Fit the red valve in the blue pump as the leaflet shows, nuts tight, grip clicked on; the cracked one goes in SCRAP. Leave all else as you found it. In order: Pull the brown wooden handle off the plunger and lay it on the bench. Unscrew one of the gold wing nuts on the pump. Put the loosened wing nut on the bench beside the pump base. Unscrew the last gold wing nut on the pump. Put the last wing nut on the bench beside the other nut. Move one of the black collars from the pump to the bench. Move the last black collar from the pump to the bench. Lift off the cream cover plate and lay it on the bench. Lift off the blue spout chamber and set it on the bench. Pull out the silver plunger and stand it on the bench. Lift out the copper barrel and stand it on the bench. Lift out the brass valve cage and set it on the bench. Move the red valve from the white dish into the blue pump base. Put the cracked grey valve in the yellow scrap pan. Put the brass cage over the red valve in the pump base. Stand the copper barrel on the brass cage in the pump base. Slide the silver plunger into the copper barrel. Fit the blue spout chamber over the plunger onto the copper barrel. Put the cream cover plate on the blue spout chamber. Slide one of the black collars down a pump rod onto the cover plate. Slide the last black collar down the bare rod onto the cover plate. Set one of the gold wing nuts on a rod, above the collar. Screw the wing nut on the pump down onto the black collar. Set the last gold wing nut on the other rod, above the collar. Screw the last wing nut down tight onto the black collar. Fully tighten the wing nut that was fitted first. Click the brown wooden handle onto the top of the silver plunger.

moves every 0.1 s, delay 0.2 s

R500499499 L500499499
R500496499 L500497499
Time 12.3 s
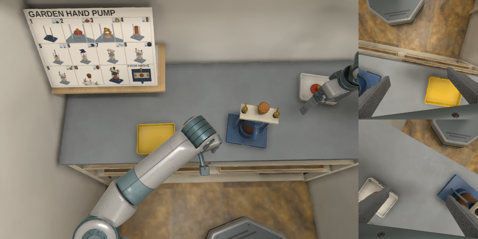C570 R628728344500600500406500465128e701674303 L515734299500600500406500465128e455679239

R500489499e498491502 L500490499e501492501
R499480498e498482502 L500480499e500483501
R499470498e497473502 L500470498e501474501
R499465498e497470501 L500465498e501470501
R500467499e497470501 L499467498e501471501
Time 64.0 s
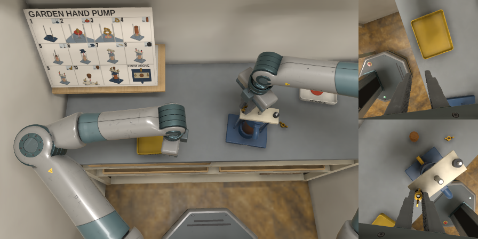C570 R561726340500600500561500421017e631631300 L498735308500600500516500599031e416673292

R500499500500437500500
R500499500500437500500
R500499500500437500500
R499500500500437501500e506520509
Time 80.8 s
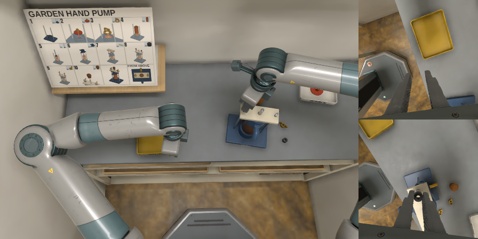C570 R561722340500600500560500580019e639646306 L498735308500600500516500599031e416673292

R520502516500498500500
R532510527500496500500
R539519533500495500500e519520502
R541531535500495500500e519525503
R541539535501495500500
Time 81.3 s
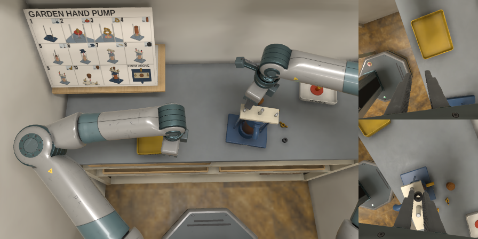C570 R566723344500600500558500581019e642648306 L498735308500600500516500599031e416673292

R538545532501494500500
R537548531501494500500
R535551530501494500500
R535552529501495500500
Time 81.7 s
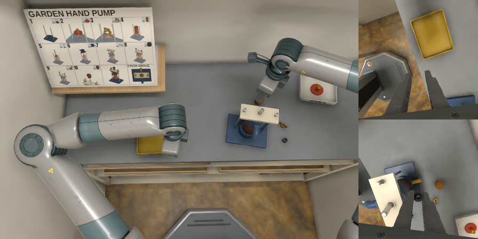C570 R579734356500600500553501585019e648657307 L498735308500600500516500599031e416673292

R535552529501495499500
R535552529501494500500
R535552529501494500500e501534507
R534552529501494500500
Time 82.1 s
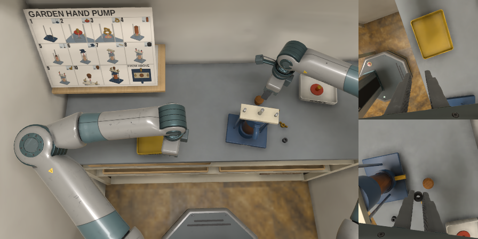C570 R589750366500600500548501588019e652668309 L498735308500600500516500599031e416673292

R533551529501495500500
R531550527501495499500
R526545522501496499500
R519539516501496500500
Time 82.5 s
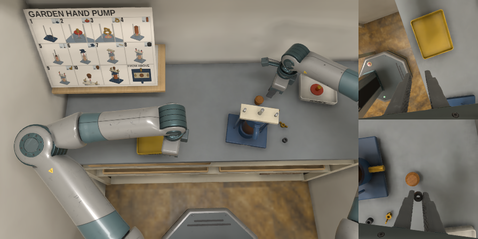C570 R600767375499600499542501591019e653679311 L498734308500600500516500599031e416673292

R511529508
R505519503501499500500
R501510500
hold
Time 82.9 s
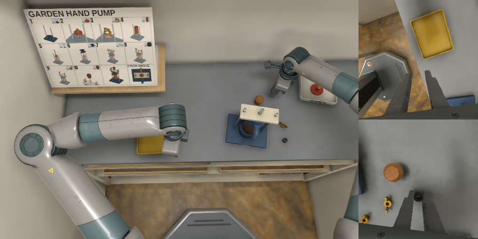C570 R607781381500600499538501592019e651688312 L498735308500600500516500599031e416672292

R500501499
hold
hold
R500499499500500500516
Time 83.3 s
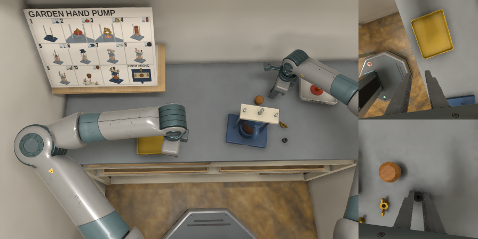C570 R608783382500600500538500592019e651689312 L498734308500600500516500599031e416672292

hold
R500497499
R500493499
R499482498
R498471496500499500505
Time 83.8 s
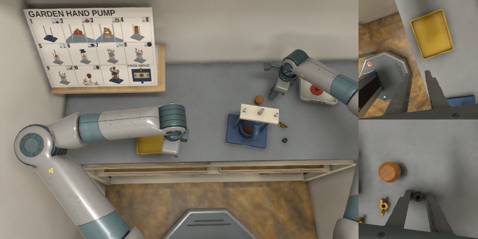C570 R608783382500600500538500592035e651689312 L498735308500600500516500599031e416673292

R493457490500498500500
R488448483500497500506e505469495
R483441476500496500500e506464493
R480438471500495500505e505461492
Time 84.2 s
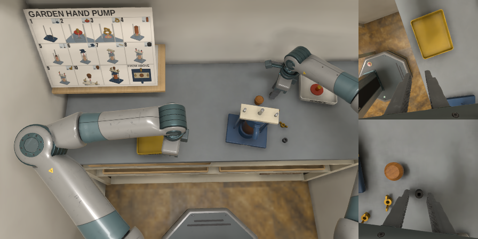C570 R607776381500600500537500593040e653685312 L498735308500600500516500599031e416672292

R478437469499495500500
R478437468499495500506
R477437467499495500500
R477437467499494500506
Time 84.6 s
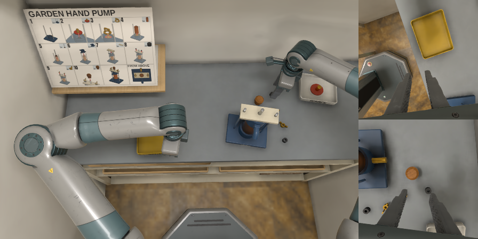C570 R601757373500600501533499594051e655673309 L498734308500600500516500599031e416673292

R477437467499494500500
R476439466499494500505
R474442463499494500500e493467491
R471448460499495500506
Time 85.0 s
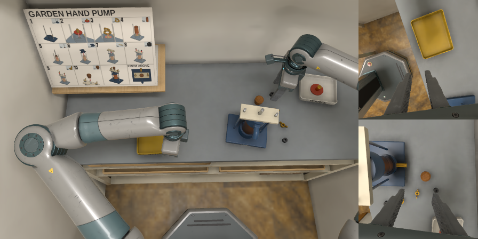C570 R594738363500600501527499596063e656662305 L498735308500600500516500599031e416673292

R467461454500495500500
R465476451500495500503
R468489455499495500500
R474497463499496500500
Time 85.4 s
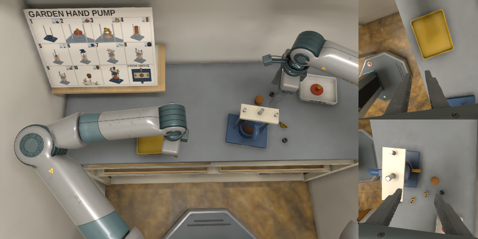C570 R585721351500600501521499598074e655652302 L498735308500600500516500599031e416673292

R483500476
hold
hold
hold
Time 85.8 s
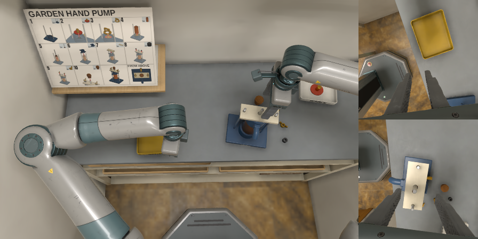C570 R576719339500600501517499599077e652648301 L498734308500600500516500599031e416673292

hold
hold
R500511499
R501522499e501510505
R501534499e501515507
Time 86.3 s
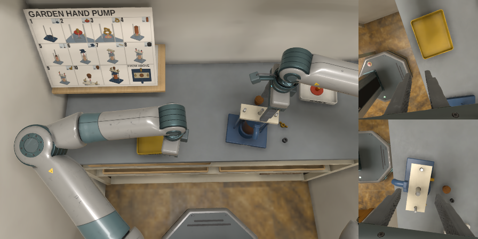C570 R575719338500600500517500599077e652648302 L498735308500600500516500599031e416673292

R501537499
R501533499
R500523499
R500513498
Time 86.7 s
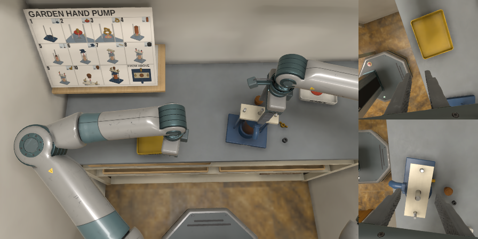C570 R575727338500600500517500599077e652652303 L498735308500600500516500599031e416673292

hold
hold
hold
R501500499500500500468
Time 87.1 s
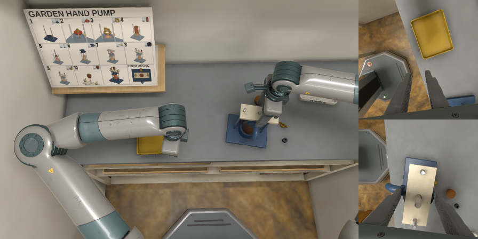C570 R575734338500600500517500599077e653655304 L498735308500600500516500599031e416673292

hold
hold
R500499499
R500498499
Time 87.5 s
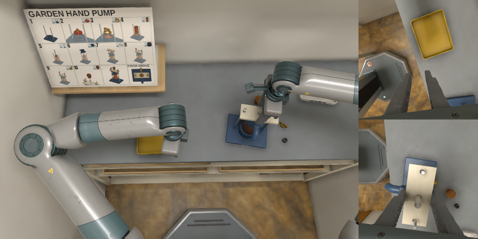C570 R575734338500600500517500599056e653655304 L498735308500600500516500599031e416673292

R500493499
R500485499
R500472499
R500462499
R500459498
R500463498e497483494
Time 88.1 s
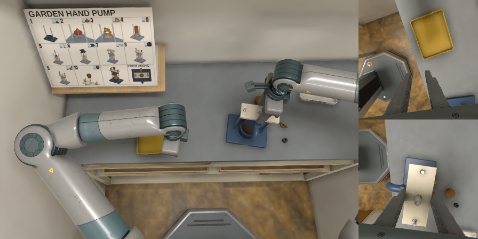C570 R575731338500600500517500599056e653653304 L498735308500600500516500599031e416673292

R500474499e497488496
Re498493498
hold
hold
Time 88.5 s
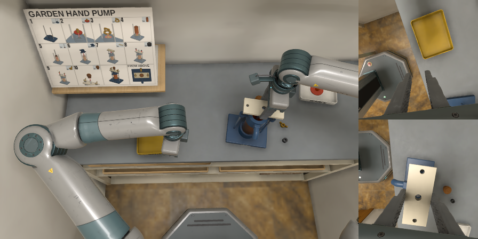C570 R575720338500600500517500599056e652648302 L498734308500600500516500599031e416672292

hold
R512497501500501500500
R526496504500503500500
R543495509500505500500
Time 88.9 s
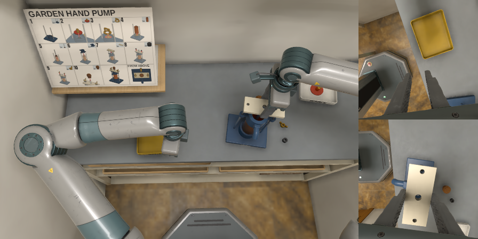C570 R575719338500600500517500599056e652647301 L498735308500600500516500599031e416672292

R555496511500507500500
R560503513500508500500e537512480
R560514512500509500500e536516481
R553529511500509500500e532522486
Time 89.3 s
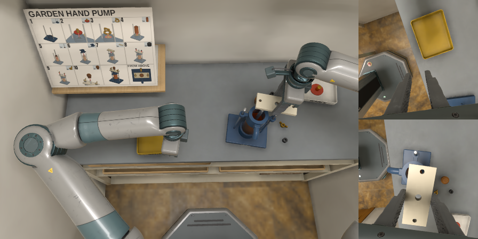C570 R588718341500600500522500598056e660649298 L498735308500600500516500599031e416672292

R546542509500509500500e528527490
R540551508500509499500e523530494
R537555507501509499500e521530494
R536556507501509500500e519532495
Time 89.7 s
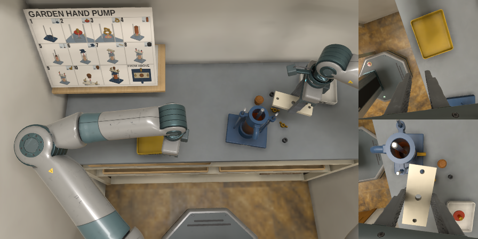C570 R605728345499600500531501595056e671655292 L498734308500600500516500599031e416672292

R536556507501509500500e517531495
R536556507500509500500e515531496
R536557507500509500500e513530496
R535557507500508500500
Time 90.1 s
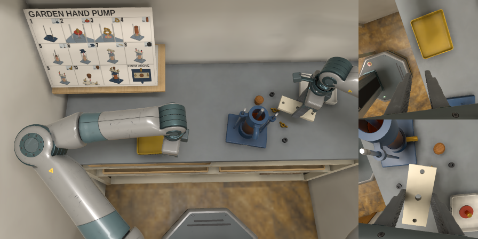C570 R616746348500600500541500591056e678665290 L499735308500600500516500599031e416673292

R535556506500508500500
R534554506501508500500
R532551506501508499500
R524544504501506499500
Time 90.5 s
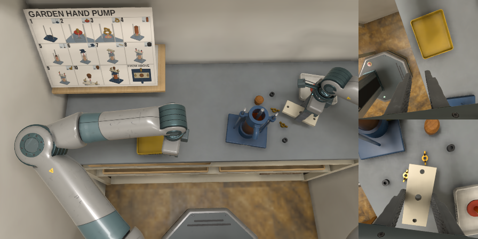C570 R628765351499600499549501587056e682675289 L499735308500600500516500599031e416673292

R515536502
R507526501500502500500e497513505
R502517499e496506505
R500508499e496504505
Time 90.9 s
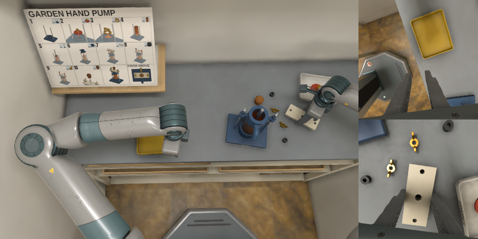C570 R635780352500600500554500584056e684683288 L499734308500600500516500599031e416673292

Re497501503
R499499499
hold
hold
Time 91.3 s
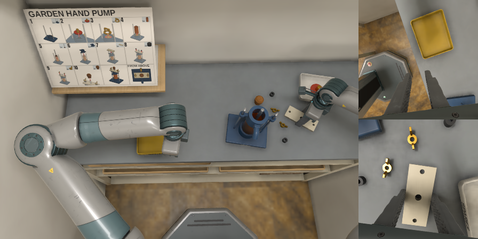C570 R636783352500600500555500584056e684685289 L499735308500600500516500599031e416672292

hold
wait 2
R499499499500500500520
hold
R500497499
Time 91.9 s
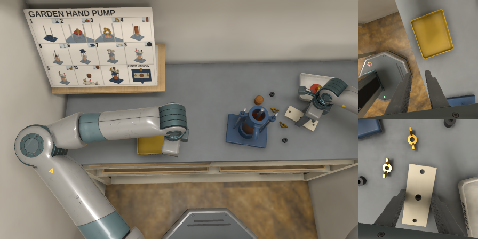C570 R636783352500600500555500584057e684684289 L499734308500600500516500599031e416673292

R500494499
R499483499
R497472498
R492459497500502500500
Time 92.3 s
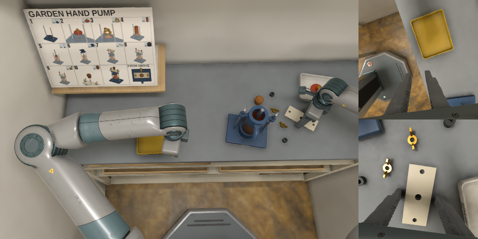C570 R636783352500600500555500584076e684684289 L499735308500600500516500599031e416673292

R486450496500503500503
R478443494500506500500
R471439492500507500504e491471504
R467437491500508500500e487467506
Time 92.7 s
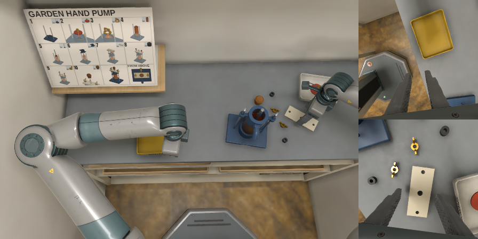C570 R633770352500600500557500582079e684680287 L499734308500600500516500599031e416673292

R465437491500508500500
R465437491500508500500
R465437491500509500503
R465437490499509500500
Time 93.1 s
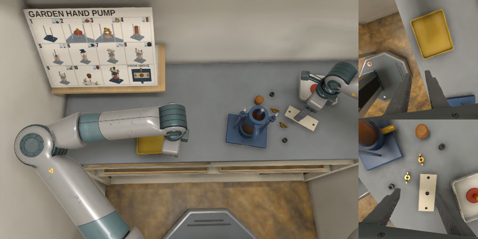C570 R623751349500600501564500577080e682670288 L498735308500600500516500599031e416673292

R465438490499509500500e477465508
R462440489499509500500
R458443489500509500503
R450454487500509500500
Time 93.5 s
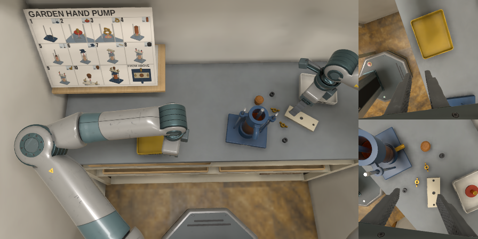C570 R612731347500600500571500571083e677660289 L499734308500600500516500599031e416673292

R442466485500508500500
R436482484500508500500e457477520
R435496484500508500503e455482522
R443517485499509500500
